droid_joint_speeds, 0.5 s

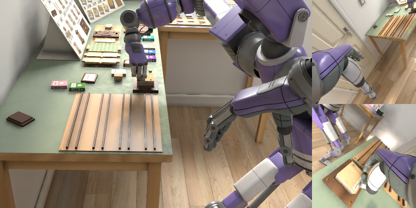R joints 83 107 -69 92 138 -80 -109, 297 -488 37, 0 0 -100, 9 100 1, 1, tips 18 35 106, 19 58 109, 7 44 70, -10 42 62. L joints 139 77 -58 97 116 -100 -15, 420 340 322, 0 -1 -100, -67 75 0, 96, tips 15 12 123, 21 -106 124, 4 -106 125, -13 -107 122. Torso joints 308. Base. Camera 759 738 676, -35 -80 -49, -93 38 4

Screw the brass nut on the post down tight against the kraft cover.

[0.00, 0.00, 0.00, 0.00, 0.00, 0.00, 0.00, 0.93, -0.004, -0.023, 0.007, -0.002, 0.024, 0.006, 0.000, 0.000, 0.000, 0.000, 0.000, 0.000, 0.00, 0.00, 0.00, 0.00, 0.00, 0.00, 0.00, 0.00, 0.000, 0.000, 0.000, 0.000, 0.000, 0.000, 0.000, 0.000, 0.000, 0.000, 0.000, 0.000, 0.000, 0.000, 0.000, 0.000]
